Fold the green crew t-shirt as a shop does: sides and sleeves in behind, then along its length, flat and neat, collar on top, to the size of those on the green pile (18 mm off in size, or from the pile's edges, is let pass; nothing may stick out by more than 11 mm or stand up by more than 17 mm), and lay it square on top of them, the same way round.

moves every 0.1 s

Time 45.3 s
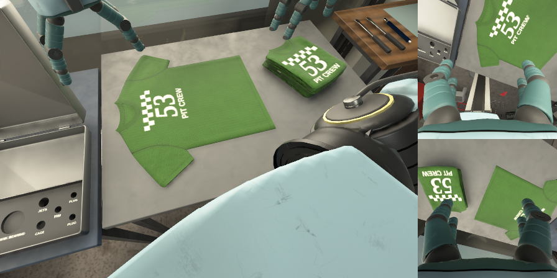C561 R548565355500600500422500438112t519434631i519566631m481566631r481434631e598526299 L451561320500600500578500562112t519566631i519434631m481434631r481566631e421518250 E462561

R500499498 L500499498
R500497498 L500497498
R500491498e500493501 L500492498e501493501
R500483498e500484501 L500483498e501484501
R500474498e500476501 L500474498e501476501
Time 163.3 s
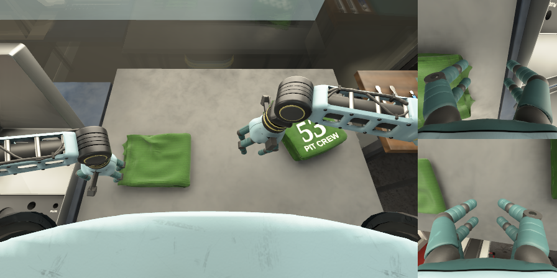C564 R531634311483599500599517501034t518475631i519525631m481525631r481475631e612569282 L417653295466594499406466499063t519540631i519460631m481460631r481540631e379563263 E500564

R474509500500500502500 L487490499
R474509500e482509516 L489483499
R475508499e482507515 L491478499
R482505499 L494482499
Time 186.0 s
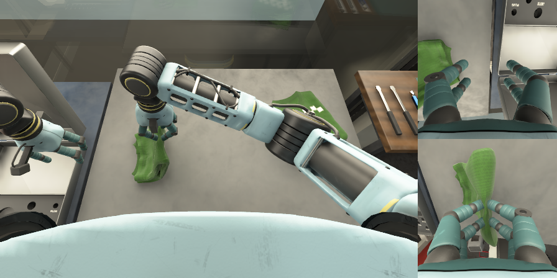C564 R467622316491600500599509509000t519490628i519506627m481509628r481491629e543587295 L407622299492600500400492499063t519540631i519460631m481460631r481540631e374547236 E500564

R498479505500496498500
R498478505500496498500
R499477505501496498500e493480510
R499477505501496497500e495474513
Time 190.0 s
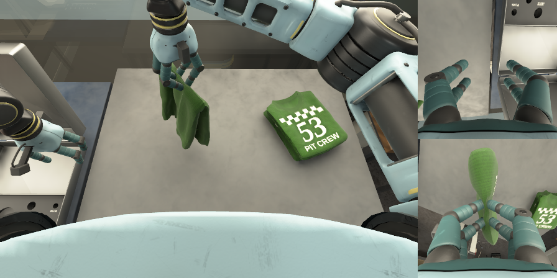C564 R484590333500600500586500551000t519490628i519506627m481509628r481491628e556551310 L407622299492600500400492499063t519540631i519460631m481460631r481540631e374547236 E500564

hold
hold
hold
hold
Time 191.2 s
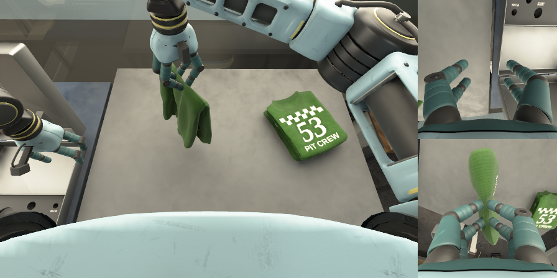C564 R484590333500600500586500551000t519490628i519506627m481509628r481491628e556551310 L407622299492600500400492499063t519540631i519460631m481460631r481540631e374547236 E500564

hold
hold
hold
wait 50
R508497502501496499500
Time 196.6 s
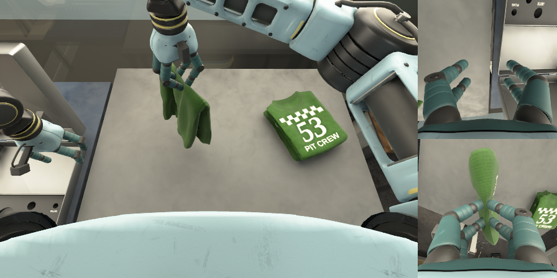C564 R484590333500600500586500551000t519490628i519506627m481509628r481491629e556551310 L407622299492600500400492499063t519540631i519460631m481460631r481540631e374547236 E500564

R515495505501492499500
R520493509501488498500e513491501
R523492510501487498500e516485500
R523492511502487498500
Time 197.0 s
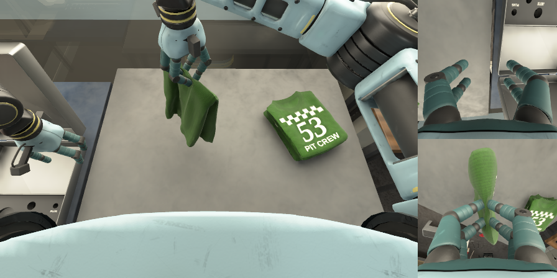C564 R489588336501600501580498560000t519490628i519506627m481509628r481491628e559548310 L407622299492600500400492499063t519540631i519460631m481460631r481540631e374547236 E500564

R524492511502487498500
R524493511502487498500
R525493512501486498500
R525494512501486499500
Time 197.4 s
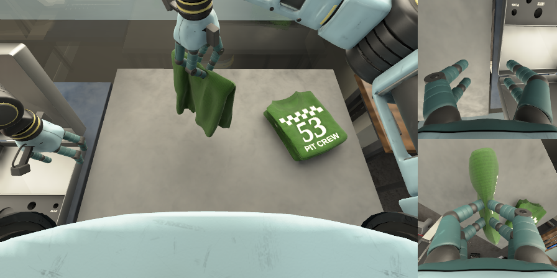C564 R497586340503600504570495571000t519490628i519506627m481509628r481491628e565546310 L407623299492600500400492499063t519540631i519460631m481460631r481540631e374547236 E500564

R526494513501486499500
R526495512502487498500
R527495513502487498500
R527496513502487498500
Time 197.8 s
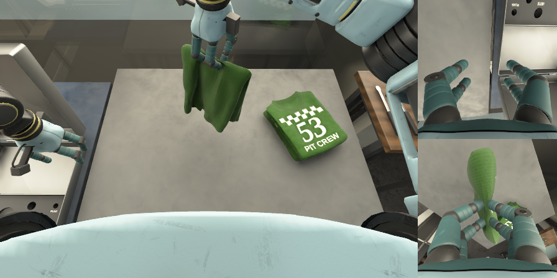C564 R505585344504600506559493581000t519490628i519506627m481509628r481491628e570546309 L407623299492600500400492499063t519540631i519460631m481460631r481540631e374547236 E500564

R527496513502487498500
R528496514503486498500
R529497514503486499500
R530497515504486499500
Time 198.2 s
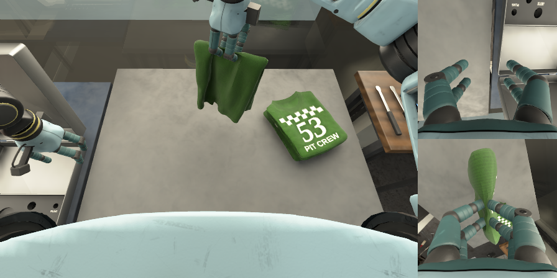C564 R513584349504599509545490589000t519490628i519506627m481509628r481492628e576545308 L407623299492600500400492499063t519540631i519460631m481460631r481540631e374547236 E500564

R532498516504486499500
R533498516504485499500e520497494
R533498516504485499500e522496492
R533498517504485499500
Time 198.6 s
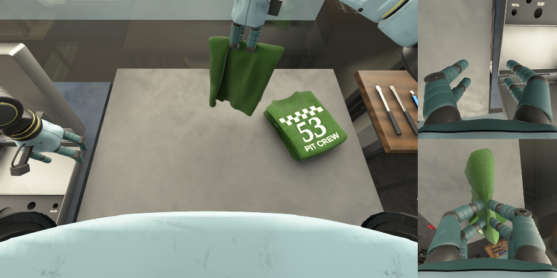C564 R523583355503599514530486594000t519490628i519506627m481509628r481492628e584545306 L407622299492600500400492499063t519540631i519460631m481460631r481540631e374547236 E500564

R533498517504486499500
R533498517504486499500
R534498517504486499500
R533498517504485499500
